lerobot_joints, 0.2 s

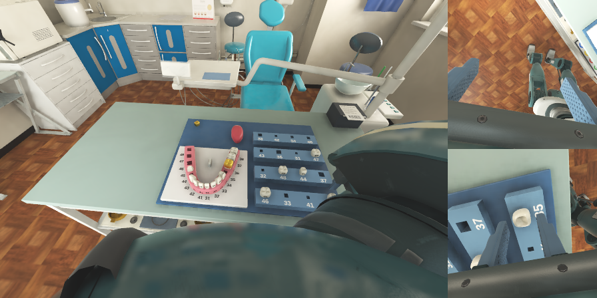R joints 74 130 -110 137 -107 61 -45, 129 -454 74, -1 0 -100, -82 58 1, 37. L joints 157 56 -122 97 -53 112 -142, 361 321 471, 0 0 -100, 0 -100 0, 110. Torso joints 473. Base. Head -30 48. Camera 97 -39 539, 58 -33 -74, -50 -87 0
{"right_j1.pos": 74.2, "right_j2.pos": 130.0, "right_j3.pos": -109.6, "right_j4.pos": 136.8, "right_j5.pos": -106.9, "right_j6.pos": 61.4, "right_j7.pos": -45.4, "right_grip.pos": 34, "left_j1.pos": 156.7, "left_j2.pos": 55.9, "left_j3.pos": -122.1, "left_j4.pos": 96.7, "left_j5.pos": -52.8, "left_j6.pos": 111.7, "left_j7.pos": -142.2, "left_grip.pos": 100, "t1.pos": 473.2, "forward.pos": 0.0, "left.pos": 0.0, "turn_left.pos": 0.0, "pan.pos": -30.1, "tilt.pos": 48.1}

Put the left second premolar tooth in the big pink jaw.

{"right_j1.pos": 75.6, "right_j2.pos": 128.1, "right_j3.pos": -114.1, "right_j4.pos": 135.2, "right_j5.pos": -110.3, "right_j6.pos": 59.4, "right_j7.pos": -43.9, "right_grip.pos": 34, "left_j1.pos": 156.7, "left_j2.pos": 55.9, "left_j3.pos": -122.1, "left_j4.pos": 96.7, "left_j5.pos": -52.8, "left_j6.pos": 111.7, "left_j7.pos": -142.2, "left_grip.pos": 100, "t1.pos": 472.9, "forward.pos": -0.1, "left.pos": -0.1, "turn_left.pos": 0.0, "pan.pos": -29.9, "tilt.pos": 48.0}
